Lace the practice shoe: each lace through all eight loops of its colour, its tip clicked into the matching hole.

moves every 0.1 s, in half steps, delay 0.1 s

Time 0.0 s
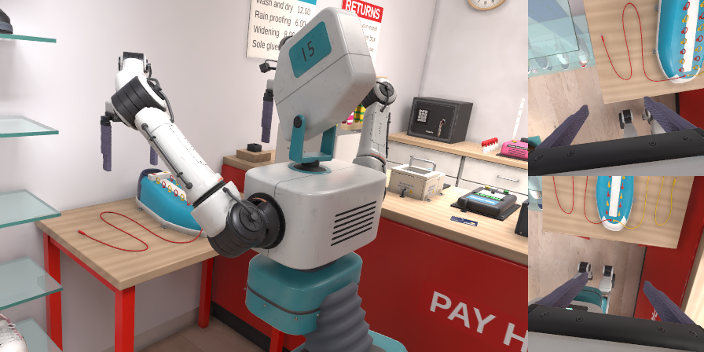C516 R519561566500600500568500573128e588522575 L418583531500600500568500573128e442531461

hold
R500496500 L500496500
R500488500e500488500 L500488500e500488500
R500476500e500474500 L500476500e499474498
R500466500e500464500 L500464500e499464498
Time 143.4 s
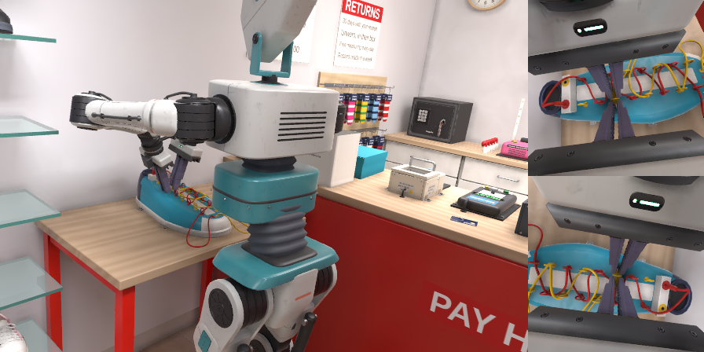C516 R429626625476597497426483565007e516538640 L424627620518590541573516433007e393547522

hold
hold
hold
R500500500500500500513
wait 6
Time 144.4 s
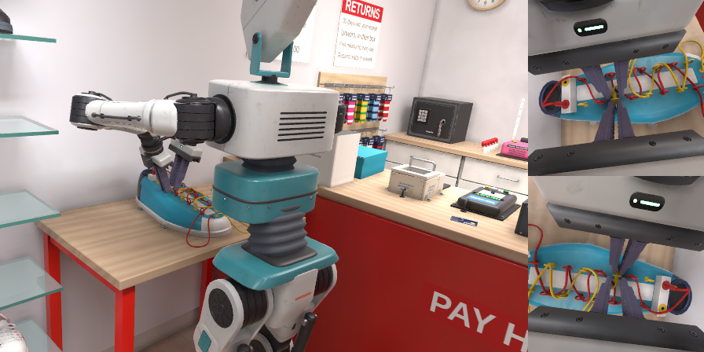C516 R429626625476597497426483565020e516538640 L424627620518590541573516433007e393547522

hold
R500496500 L496500495
R502486499497500502500 L490500490
R502476496495500504500 L484500482
R501470494497500502500 L482500479
R492474486497498502500 L480490477498500501500
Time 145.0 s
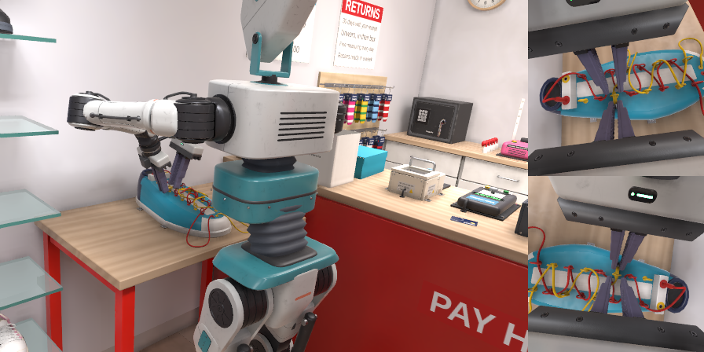C516 R429623625474596495427483566020e518537641 L422627618518589541573516433007e392547520

R477484472495498504500 L482474476495498504500
R468496464495500504500e475498486 L488466477492498506500
R472504469495500504500 L491474482490498507500
R480506480 L494484489492498506500
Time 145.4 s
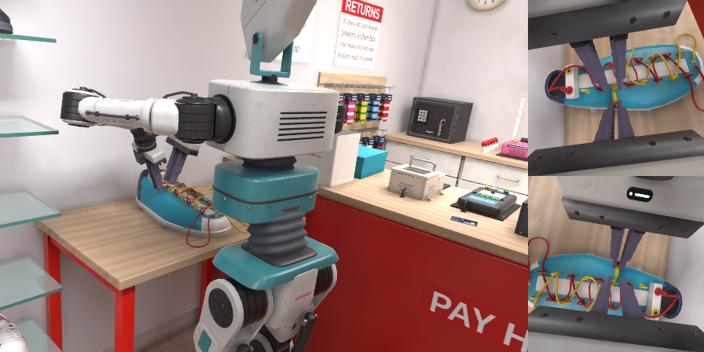C516 R425619620472596492426484566020e515536640 L418622613515591538573516434007e390543516

hold
hold
R500500500
R500500500500500500480
hold
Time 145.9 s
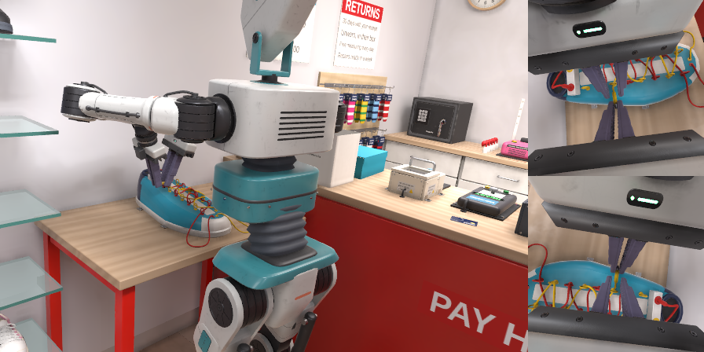C516 R422620617471595491426484566020e513537638 L418620611512593535573516434007e391541517

hold
hold
hold
hold
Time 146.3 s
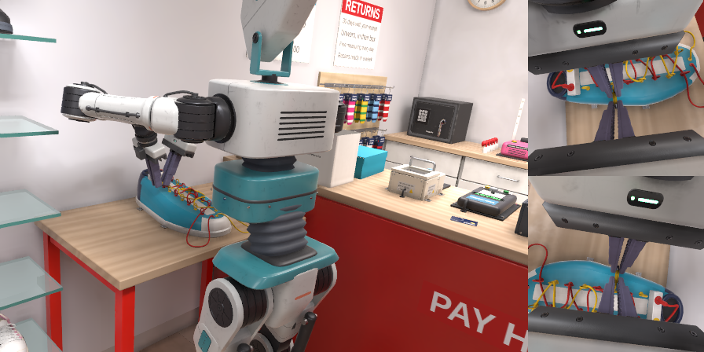C516 R422620617471595491426484566007e513537638 L418620611512593535573516434007e391541517

hold
hold
L500500500500500500513
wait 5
R508500511 L501500502
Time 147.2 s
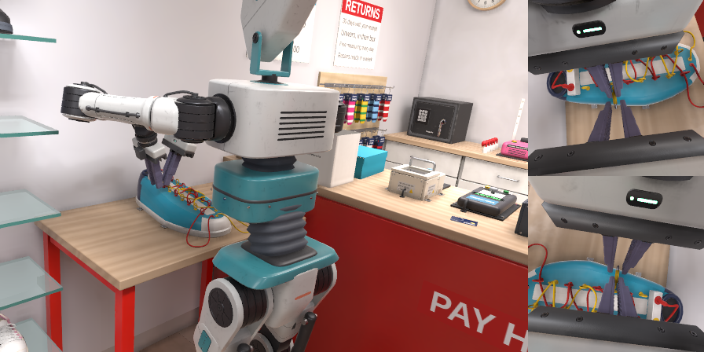C516 R422620617471595491426484566007e513537638 L418620611512593535573516434020e391541517

R528498537 L503498508
R545496564498500501500 L511494524
R553494581 L523490550498500501500e520494550
R553496585e561500525 L531488572e532494573
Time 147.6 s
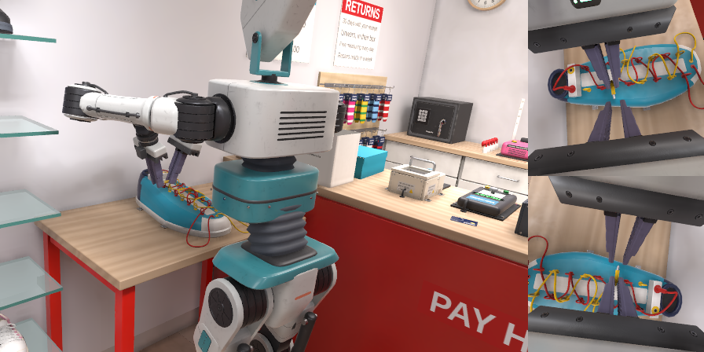C516 R428619625471595491427484566007e520538642 L419619614512593535573516434020e392541519

R553500588500500500500e557500520 L532490583e544498579
R544508582e544510515 L530498577
R523518565500500500500e520518507 L524508562501500502500
R504526542e497516500 L514518542501500502500
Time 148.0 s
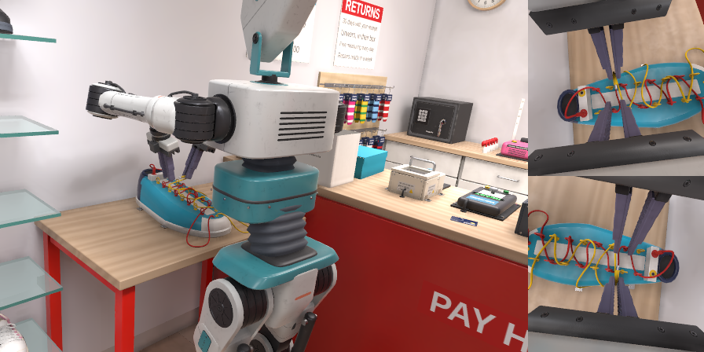C516 R439619644470595490427484566007e532539647 L425618631512593534573515434020e400541536

R490526520 L505528524
R486518505 L502524513501500502500
R487510492 L502522506500500503500
R486504488498500501500 L500514503
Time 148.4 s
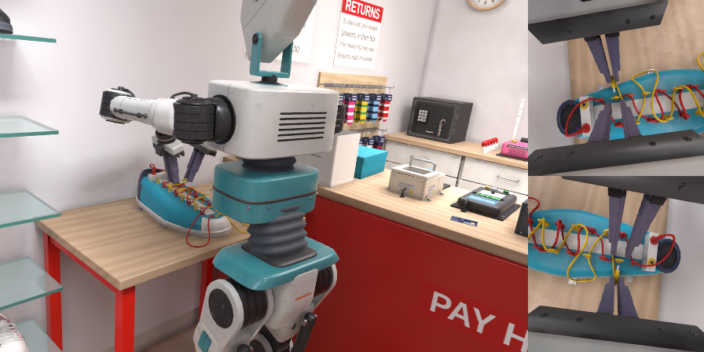C516 R438625649470595490426484566007e530542646 L427623637511593534573516433020e405545542

R488502487 L498508501
R490500490
hold
hold
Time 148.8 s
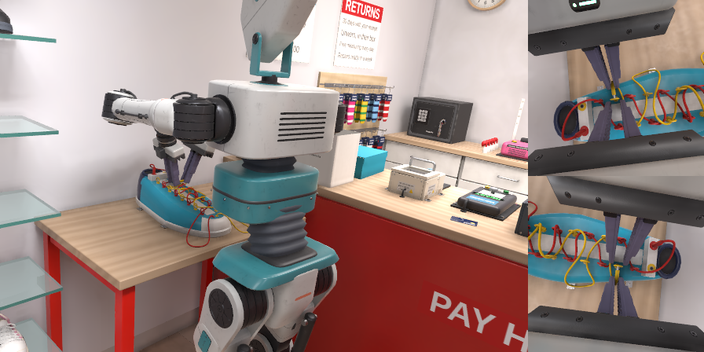C516 R435625647470595489427484566007e528543645 L427625638510594534573516433020e406546543

hold
hold
R500500497
R499500496 L500500503
R496500495
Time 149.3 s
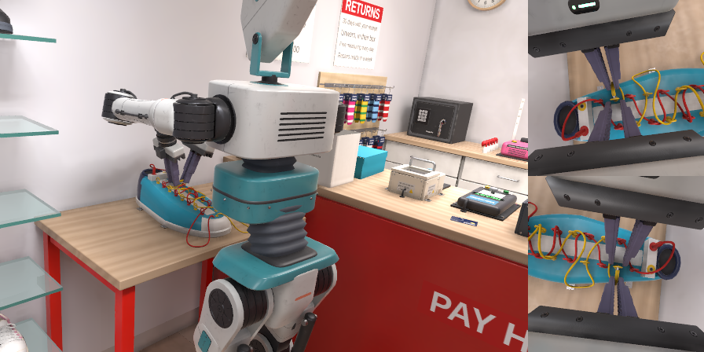C516 R435625647470595489427484566007e528543645 L427625638510594534573516433020e406546543

R492500493
R491500492 L500502500
R493500490
R494500492
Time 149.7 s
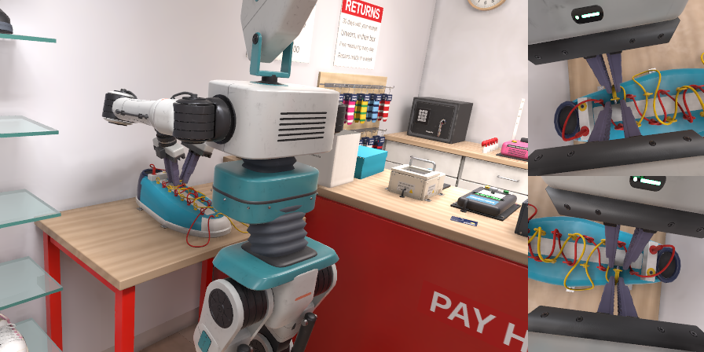C516 R434625645470595489427484566007e527543645 L427625638510594534573516433020e406546543

R491500492
R492500493
R496500495
hold
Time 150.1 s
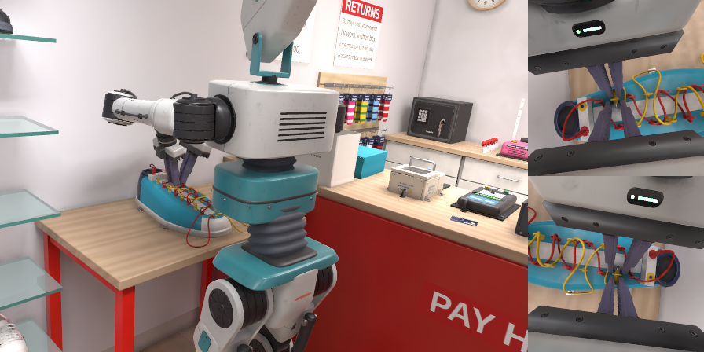C516 R432625643470595489427484566007e525543644 L427625638510594534573516433020e406546543

hold
L500500500500500500490
L500500500500500500490
L500502500500500500490
hold
L500500500500500500490
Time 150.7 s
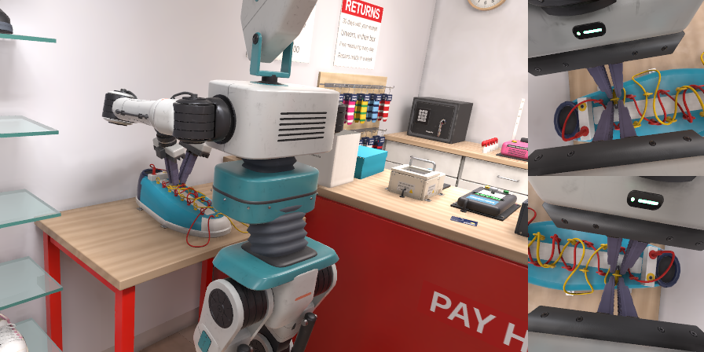C516 R432625643470595489427484566007e525543644 L427625638510594534573516433010e406546543

hold
hold
hold
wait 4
R500500500498500501513
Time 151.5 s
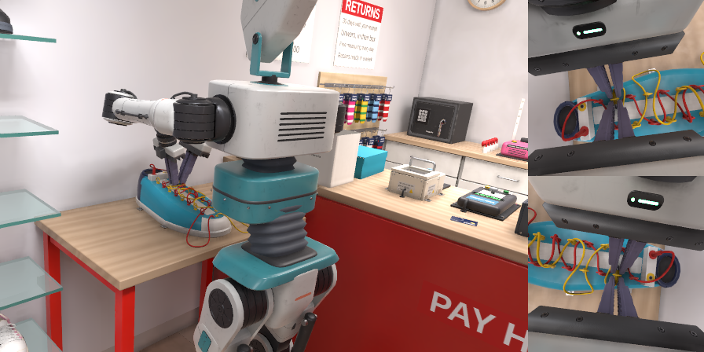C516 R432625643470595489427484566007e525543644 L427625638510594534573516433007e406546543

hold
hold
hold
hold
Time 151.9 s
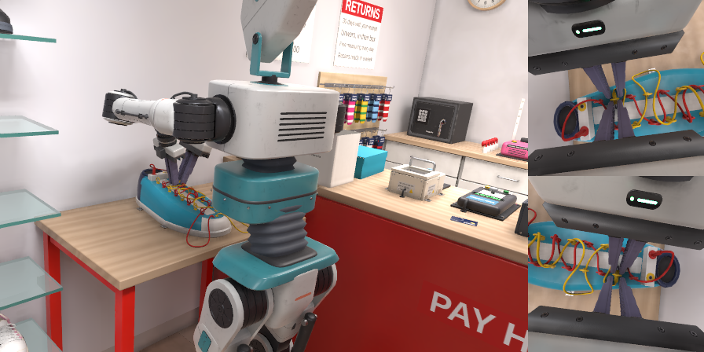C516 R432625643469594489427484566020e526543645 L428625638510594534573516433007e406546543

L498500501
R500500500 L497500500
R502490499502500499500 L491500492
R502478496 L482498483
R501470494502500499500e501478502 L480498477
